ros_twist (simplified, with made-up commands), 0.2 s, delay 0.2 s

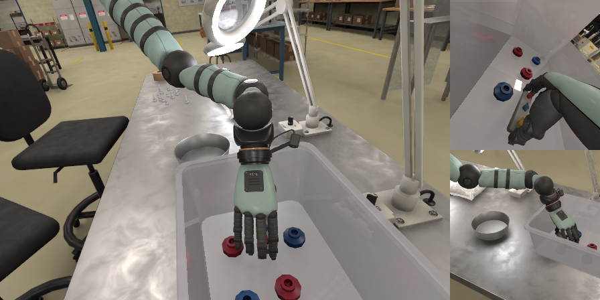R 680 -47 20, -2 2 -100, 73 -68 -3, 85, tips 14 -2 125, 25 98 126, 5 98 125, -15 93 122, -38 92 108. Base. Camera 914 -294 418, -69 50 -52, 63 77 -9

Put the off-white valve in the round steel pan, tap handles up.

twist: {linear: {x: 0.001, y: -0.007, z: 0.138}, angular: {x: 0.00, y: -0.05, z: 0.04}}
gripper: {position: 0.071}
thumb: {thumb_x: 0.000, thumb_y: 0.000, thumb_z: 0.000}
index: {index_x: 0.000, index_y: 0.000, index_z: 0.000}
middle: {middle_x: 0.000, middle_y: 0.000, middle_z: 0.000}
ring: {ring_x: 0.000, ring_y: 0.000, ring_z: 0.000}
little: {little_x: 0.000, little_y: 0.000, little_z: 0.000}
cmd_vel: {linear: {x: 0.000, y: 0.000}, angular: {z: 0.00}}
